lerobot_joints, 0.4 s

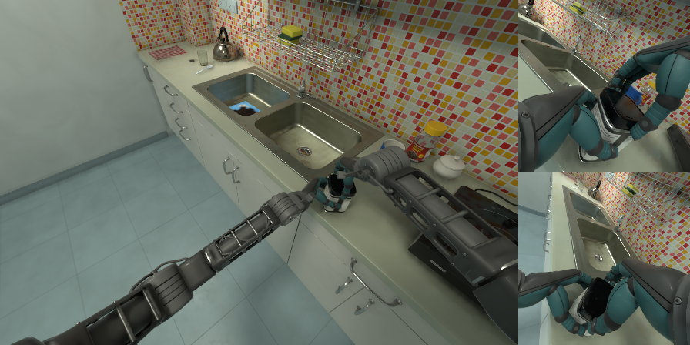R joints 88 11 -94 54 -104 50 -156, 727 3 111, 1 0 -100, 90 43 1, 75, tips 15 0 124, 21 91 126, 4 91 125, -13 89 121. L joints 33 9 -32 75 17 -29 82, 724 4 53, 39 -82 -42, -90 -43 0, 69, tips 15 -6 125, 21 -89 126, 4 -89 125, -12 -89 121. Torso joints 336. Camera 230 37 639, 59 31 -74, 46 -89 0
{"right_j1.pos": 87.7, "right_j2.pos": 10.6, "right_j3.pos": -94.0, "right_j4.pos": 54.4, "right_j5.pos": -103.6, "right_j6.pos": 50.1, "right_j7.pos": -156.1, "right_grip.pos": 78, "right_thumb_x.pos": 15.4, "right_thumb_y.pos": 0.4, "right_thumb_z.pos": 124.2, "right_index_x.pos": 20.7, "right_index_y.pos": 90.6, "right_index_z.pos": 125.6, "right_middle_x.pos": 3.7, "right_middle_y.pos": 90.6, "right_middle_z.pos": 125.2, "right_ring_x.pos": -12.6, "right_ring_y.pos": 89.3, "right_ring_z.pos": 121.5, "left_j1.pos": 32.7, "left_j2.pos": 8.9, "left_j3.pos": -32.3, "left_j4.pos": 75.3, "left_j5.pos": 17.0, "left_j6.pos": -29.0, "left_j7.pos": 81.7, "left_grip.pos": 71, "left_thumb_x.pos": 14.7, "left_thumb_y.pos": -5.5, "left_thumb_z.pos": 124.5, "left_index_x.pos": 20.7, "left_index_y.pos": -88.8, "left_index_z.pos": 125.6, "left_middle_x.pos": 3.7, "left_middle_y.pos": -89.5, "left_middle_z.pos": 125.1, "left_ring_x.pos": -12.5, "left_ring_y.pos": -89.5, "left_ring_z.pos": 121.2, "t1.pos": 336.4}

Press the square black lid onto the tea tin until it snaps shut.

{"right_j1.pos": 88.1, "right_j2.pos": 10.6, "right_j3.pos": -93.9, "right_j4.pos": 54.6, "right_j5.pos": -103.4, "right_j6.pos": 50.7, "right_j7.pos": -156.1, "right_grip.pos": 63, "right_thumb_x.pos": 17.5, "right_thumb_y.pos": 44.5, "right_thumb_z.pos": 118.2, "right_index_x.pos": 19.9, "right_index_y.pos": 69.0, "right_index_z.pos": 125.6, "right_middle_x.pos": 4.1, "right_middle_y.pos": 76.9, "right_middle_z.pos": 124.0, "right_ring_x.pos": -12.2, "right_ring_y.pos": 83.9, "right_ring_z.pos": 121.5, "left_j1.pos": 32.6, "left_j2.pos": 8.9, "left_j3.pos": -32.3, "left_j4.pos": 75.4, "left_j5.pos": 17.0, "left_j6.pos": -29.1, "left_j7.pos": 81.8, "left_grip.pos": 56, "left_thumb_x.pos": 15.8, "left_thumb_y.pos": -25.5, "left_thumb_z.pos": 123.5, "left_index_x.pos": 20.1, "left_index_y.pos": -77.7, "left_index_z.pos": 125.6, "left_middle_x.pos": 3.6, "left_middle_y.pos": -83.5, "left_middle_z.pos": 124.9, "left_ring_x.pos": -11.9, "left_ring_y.pos": -86.2, "left_ring_z.pos": 121.3, "t1.pos": 336.7}
